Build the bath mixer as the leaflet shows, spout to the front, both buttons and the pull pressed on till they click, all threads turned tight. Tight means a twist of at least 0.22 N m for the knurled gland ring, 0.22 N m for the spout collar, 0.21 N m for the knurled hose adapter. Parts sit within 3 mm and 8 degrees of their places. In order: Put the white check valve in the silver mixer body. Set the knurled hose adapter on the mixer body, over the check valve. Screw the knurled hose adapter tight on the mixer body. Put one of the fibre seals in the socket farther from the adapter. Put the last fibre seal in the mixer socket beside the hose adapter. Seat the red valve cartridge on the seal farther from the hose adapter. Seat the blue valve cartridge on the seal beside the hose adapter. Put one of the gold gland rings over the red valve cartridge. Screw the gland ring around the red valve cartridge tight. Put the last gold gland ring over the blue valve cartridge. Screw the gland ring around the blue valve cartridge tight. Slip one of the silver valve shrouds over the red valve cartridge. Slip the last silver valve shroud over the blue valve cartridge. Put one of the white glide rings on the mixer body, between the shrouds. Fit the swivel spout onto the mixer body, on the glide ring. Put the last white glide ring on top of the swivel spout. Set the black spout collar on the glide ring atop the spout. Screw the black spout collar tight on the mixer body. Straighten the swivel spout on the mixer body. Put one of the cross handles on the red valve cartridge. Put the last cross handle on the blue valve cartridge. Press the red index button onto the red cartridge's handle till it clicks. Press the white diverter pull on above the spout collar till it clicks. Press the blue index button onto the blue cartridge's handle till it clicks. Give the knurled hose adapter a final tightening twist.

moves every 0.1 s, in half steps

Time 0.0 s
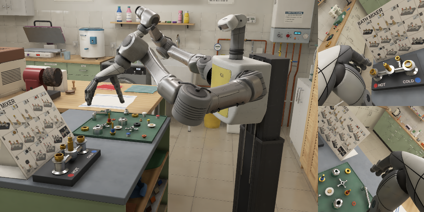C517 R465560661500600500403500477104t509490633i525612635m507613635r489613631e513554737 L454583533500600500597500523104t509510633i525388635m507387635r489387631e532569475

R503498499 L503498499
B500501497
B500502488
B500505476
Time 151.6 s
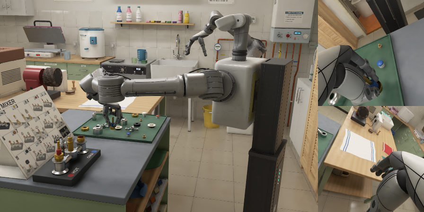C517 R558561730500600499414501551104t509490633i525612635m507613635r489613631e652554736 L445637618501600500402501482010t516463634i526437635m506436634r489454561e459573542

L482454445500492500500t500488497e503466460
L472466411500486500500t500488497
L466474393500484500500t500488496m500504498
L466476393500484500500t500489496
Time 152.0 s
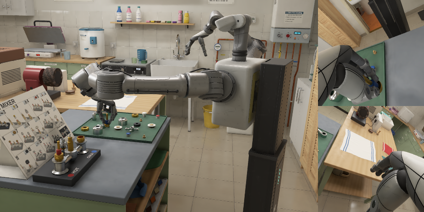C517 R558561730500600499414500551104t509490633i525612635m507613635r489613631e652554736 L439629602500600500403500474010t516462634i526437635m506436634r489453560e461567528

L467476396500484500500t500488496
L467476396498486499500t500487496i498508497m500505498e520480440
L466474398498486499500t500487496e519476449
L466474398498484499500t500486496i498509497
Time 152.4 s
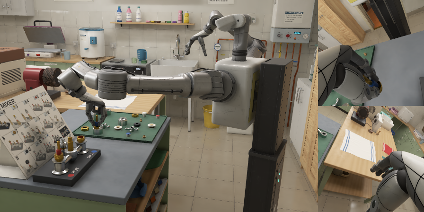C517 R558561730500600499414500551104t509490633i525612635m507613635r489613631e652554736 L432623580500600500407500463009t516462634i525437635m506436634r489453560e466563513

L467476396500484500500t500486496
L469476397500486500500t500486496
L469478404497486501500t500486495
L474486419497488501500t500484494i498510496m500506497e511486481
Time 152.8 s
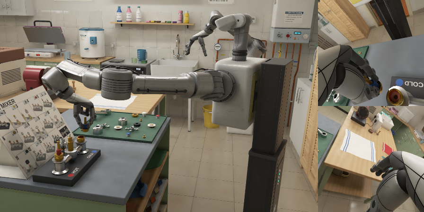C517 R558561730500600499414500551104t509490633i525612635m507613635r489613631e652554736 L425619561501600501411501454009t516462634i525437635m506436634r489453560e471560502

L484500453499492502500t500484494e505494491
L498514485t500484494
L503518499t500484495
L502512501t499484495
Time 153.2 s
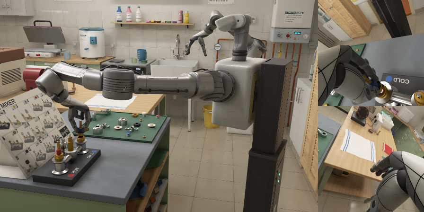C517 R558561730500600499414500551104t509490633i525612635m507613635r489613631e652554736 L422621552500600500413500450009t516462634i525437635m506436634r489453560e472560501

L502506501t499484495
Lt499484495
L503498499t499484495
Lt499484495
Lt499484495
Lt499484495
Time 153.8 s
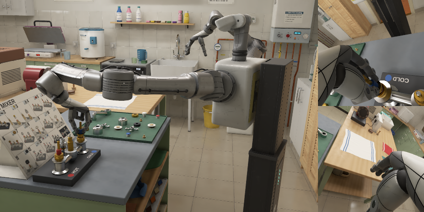C517 R558561730500600499414500551104t509490633i525612635m507613635r489613631e652554736 L422622553500600500413500450009t516462634i525437635m506436634r489453560e472560501

Lt499484495
Lt499484495
Lt499484495
Lt499484495
L503498499t499484495
Lt498484494
L502498501498500496500t498484494
L499502502496500491500t498484494
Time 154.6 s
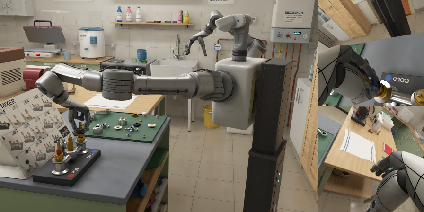C517 R558561730500600499414500551104t509490633i525612635m507613635r489613631e652554736 L422622553501600499413500450009t516462634i525437635m506436634r489453560e471560501

L499504502496500491500t498484495
L500506500t498484495
L501506498t498484495
L503506499t498484495
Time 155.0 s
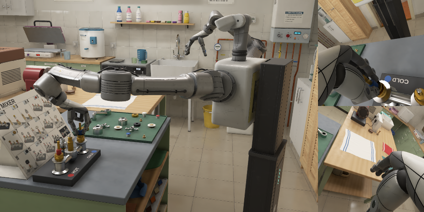C517 R557561730500600499414501551104t509490633i525612635m507613635r489613631e652554736 L422623553505600498414503450009t516462634i525437635m506436634r489453560e470562504

L503506499t498484495
Lt498484494i499509497
Lt498484494
Lt498484494
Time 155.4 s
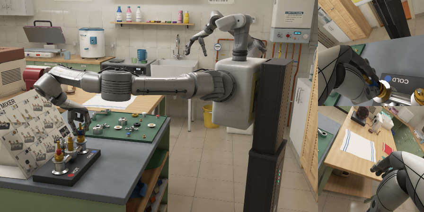C517 R558561730500600499414500551104t509490633i525612635m507613635r489613631e652554736 L422623553505600498414503450009t516462634i526438635m507436634r489453560e470562504

Lt497485495
L503506499t498479492i497512496m500508496
L503508499t498478492m500509496
L501512498t498478491
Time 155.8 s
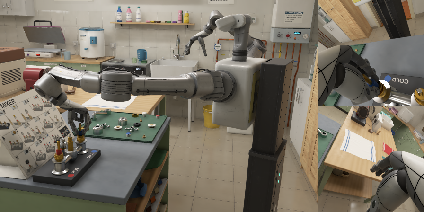C517 R558561730500600499414500551104t509490633i525612635m507613635r489613631e652554736 L422624553505600498414503450009t517462634i526438635m507436634r489453560e470562504

L501514498t498478491i497512495
L501514498500480500500t498478491
L504512498500442500500t498478492i497513495
L503512495501426498500t498478492e536486445
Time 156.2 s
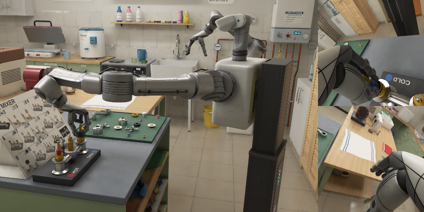C517 R558561730500600499414500551104t509490633i525612635m507613635r489613631e652554736 L422625553505600498425503434008t517462634i526438635m507436634r489453560e472562500

L503508495503436499500t498478492i497512496e531482453
L502506497502458501500t498478492i497511496
L501500498500480500500t498477492m499510496
L500498500t499488496i499505498m499505498
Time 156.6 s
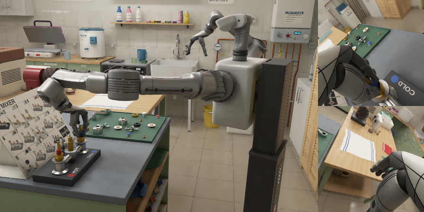C517 R558561730500600499414500551104t509490633i525612635m507613635r489613631e652554736 L422625553506600500449503414008t516462634i526440635m507436634r489453560e477559493

Lt500500499i501500500m500501500
Lt500501500i500499500m501500500
Lm500499500
Lt500501500i499499500
Li500499500m500499500
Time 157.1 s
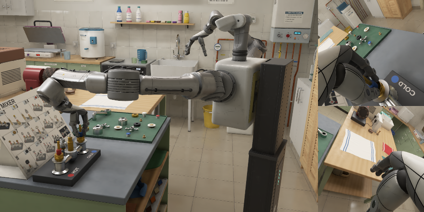C517 R558561730500600499414500551104t509490633i525612635m507613635r489613631e652554736 L422625553506600500450503414013t516465634i526438635m507434635r489453560e477559492

Lt499504500i500495500m500495500r500500501
Lt499506500i500489500m500491500r500502505
Li499489500r500501505
Li499494500m500497501r500501506
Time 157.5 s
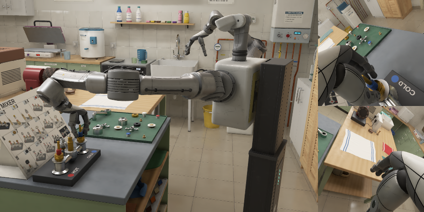C517 R558561730500600499414500551104t509490633i525612635m507613635r489613631e652554736 L422625553506600500450503414028t515470634i526427635m507425635r489454565e477559492

Li500499500m500501501r500501505
Lt500501500i500501500r500502505
hold
Lr500501502
hold
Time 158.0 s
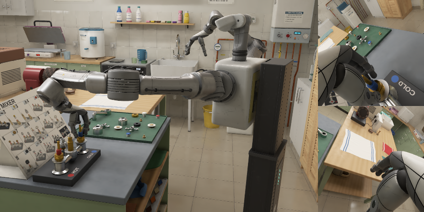C517 R558561730500600499414500551104t509490633i525612635m507613635r489613631e652554736 L422625553506600500450503414028t515471634i526427635m507427636r489457571e477559492

hold
L503470499t499504500i500496500m500497500
L501440503500498500500t499507500i500493500m500493500
L501420514500496500500t498510500i500491500m500491500
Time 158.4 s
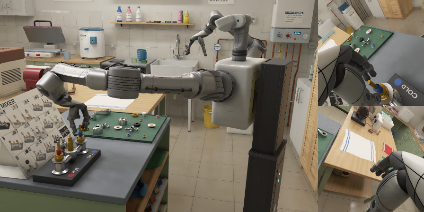C517 R558561730500600499414501551104t509490633i525612635m507613635r489613631e652554736 L422619553506600501450503413035t514475634i526424635m507424636r489457571e478557492

L497420531500492500500t499507500m500493500
L490442559499486502500
L484474584499480502500e479494534
L483506595499476502500i500499500e473502540
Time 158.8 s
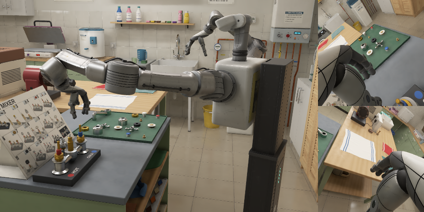C517 R558561730500600499414500551104t509490633i525612635m507613635r489613631e652553736 L419608567505600500461502408048t513481634i526417635m507417636r489457571e476554496

L481528596501476503500e472510542
L483538595501476503500
L484540593501476503500
L485542594501476503500
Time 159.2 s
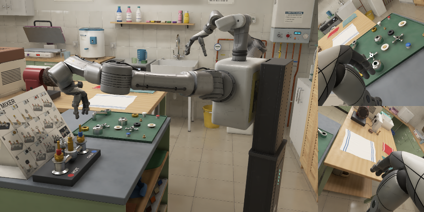C517 R558561730500600499414500551104t509490633i525612635m507613635r489613631e652554736 L415615585505600500476501403049t513482634i526417635m507417636r489457571e470556505

L484544596500476504500
L483542595501476505500
L484542593501476505500
L484542593501476503500e475518569
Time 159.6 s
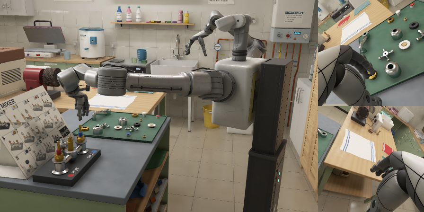C517 R558561730500600499414500551104t509490633i525612635m507613635r489613631e652554736 L411625609503600500496500400049t513482634i526417635m507417636r489457571e464561517

L484544593501476503500e475516576
L482542592500478504500e481514577
L484542588500478504500
L486536573501480505500
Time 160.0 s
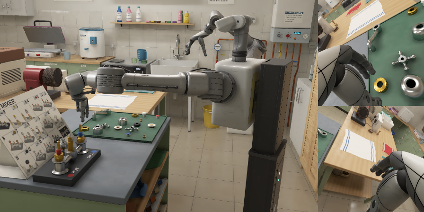C517 R558561730500600499414501551104t509490633i525612635m507613635r489613631e652554736 L407634628502600500512500401049t513482634i526417635m507417636r489457571e460564533

L491530553501486505500
L496516526
L501506505502498501500
L500500496
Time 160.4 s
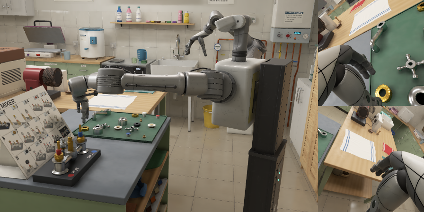C517 R558561730500600499414500551104t509490633i525612635m507613635r489613631e652554736 L406637634500600500517500401049t513482634i526417635m507417636r489457571e459566540

hold
L502502497
L502520497499500502500
L500538496
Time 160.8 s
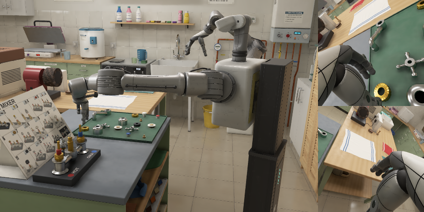C517 R558561730500600499414500551104t509490633i525612635m507613635r489613631e652554736 L406640633500600500517500401049t513482634i526417635m507417636r489457571e459567539

L500546496
L500544496
L500532496
L502520497
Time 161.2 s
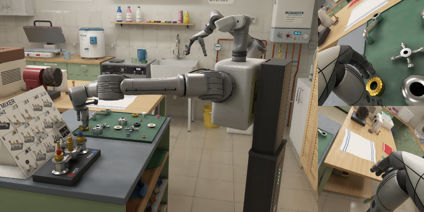C517 R558561730500600499414500551104t509490633i525612635m507613635r489613631e652554736 L406648633500600500517500401049t513482634i526417635m507417636r489457571e459572540

L504508498
hold
hold
Lt500498500i500501500m500502500
Lt501495500i500505500m500506500
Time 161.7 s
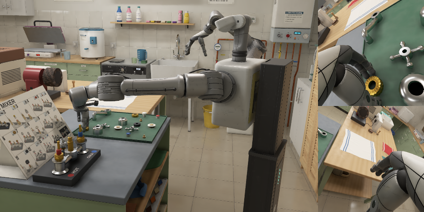C517 R558561730500600499414500551104t509490633i525612635m507613635r489613631e652554736 L406649633500600500517500401047t513481634i526417635m507418636r489457571e459573540

Lt501495500
Lt501495500i500504500m500506500
Lt501496500i500504500m500506500
Lt501496500i500504500m500503500
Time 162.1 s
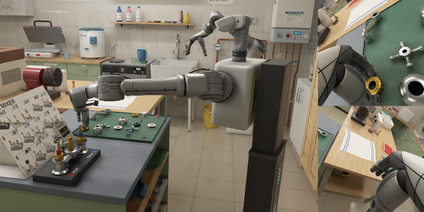C517 R558561730500600499414500551104t509490633i525612635m507613635r489613631e652554736 L406649633500600500517500401036t514476634i526424635m507424636r489457571e459573540

Lt500501500i500504500m500500499
Li500504500
Lt501493499i500502500m500505499
Lt502481496i499505499m499510498r500499497
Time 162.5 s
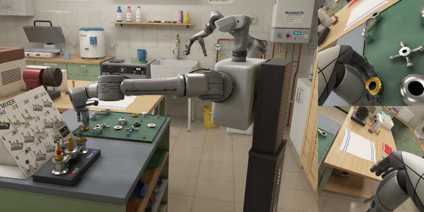C517 R558561730500600499414500551104t509490633i525612635m507613635r489613631e652554736 L406649633500600500517500401035t514476634i526426636m507425635r489457571e459573540

L501498498t502481496r500500497
L501486498t502480495i499508498m500510497r500500497
L501472498t502480495i499509497m500511496r500500497e500482504
L502464497t502479494i499511497m500512495r500500497
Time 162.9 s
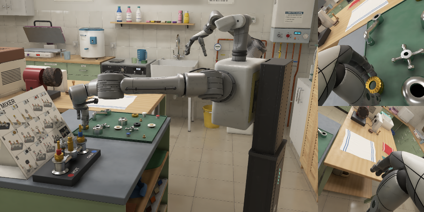C517 R558561730500600499414500551104t509490633i525612635m507613635r489613631e652554736 L406645633500600500517500401032t515474634i526426635m507426636r489456567e459571540

L502466497t502478494r500500497
L501480498t502478494m499512496r500499497
Lt502477494r500499497
L501498498t502477494m500513496r500499497
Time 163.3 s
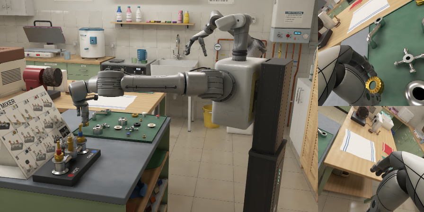C517 R558561730500600499414500551104t509490633i525612635m507613635r489613631e652554736 L406642633500600500517500401032t515474634i526426635m506426635r489455563e459569540

Lt502476493i498511497
Lt502476493m500513495r500499498
Lt502475493
L502498497t502475493i498512497m499514495r500498499
Lt502474493
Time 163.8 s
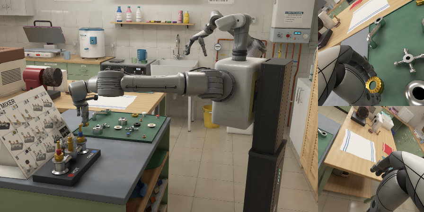C517 R558561730500600499414500551104t509490633i525612635m507613635r489613631e652554736 L406642633500600500517500401031t515474634i525426635m507426635r489454560e459568540

Lt502473492
L502498497t502473492i499513497
Lt502473491m500515494
Lt502472491
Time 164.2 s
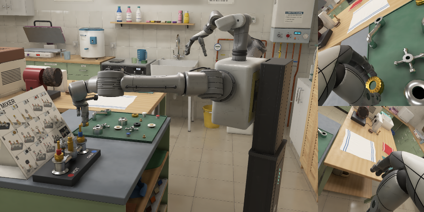C517 R558561730500600499414500551104t509490633i525612635m507613635r489613631e652554736 L406642633500600500517500401031t515474634i526426635m506426636r489453560e459568539

L502484497t502472491i498513496
L500456496500498500500t502472491i498514496
L499434483500492500500t502472491
L494422459500484500500t501472491
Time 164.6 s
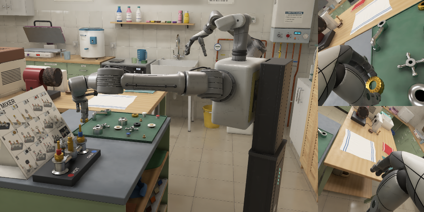C517 R558561730500600499414501551104t509490633i525612635m507613635r489613631e652554736 L406634632500600500520500402031t515473634i526426635m507426635r489453560e459564537

L487434433500474500500t501472491e513450447
L481454411500464500500t501472491e520456432
L479474399501456498500t501472491e523466427
L479482396501454498500t501472491e526472429
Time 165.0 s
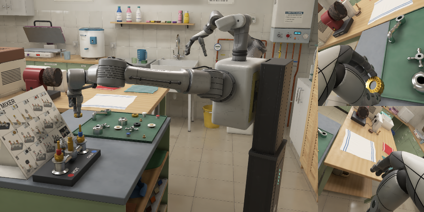C517 R558561730500600499414501551104t509490633i525612635m507613635r489613631e652554736 L402624614500600500544500410031t515473634i526426635m507426635r489453560e463555522

L480482397500456500500t501472491
L486482396500456500500t501472491
L489482395498454499500t501472491
L491482394500454500500t501472491
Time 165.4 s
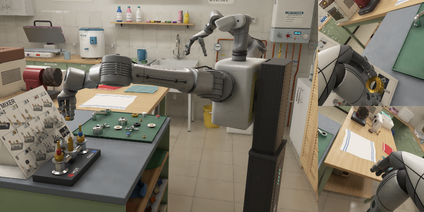C517 R558561730500600499414501551104t509490633i525612635m507613635r489613631e652554736 L398620592500600500571500430031t515473634i526426635m507426635r489453560e470550506

L496482395500454500500t501472491
L501482393500454500500t501472491
L508482395500454500500t501472491m500516494e537486450
L509482396498454499500t501472491e540482454
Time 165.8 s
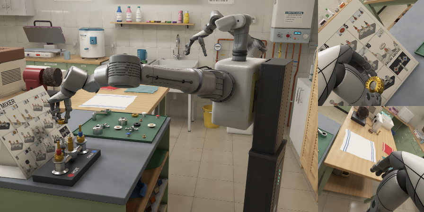C517 R558561730500600499414501551104t509490633i525612635m507613635r489613631e652554736 L397617569499600500591501458031t515474634i526426635m507426636r489453560e479548493

L514480396498454499500t501472491
L518482396500454500500t501472491
L522482399500454500500t501472491
L526482399499454497500t501472491
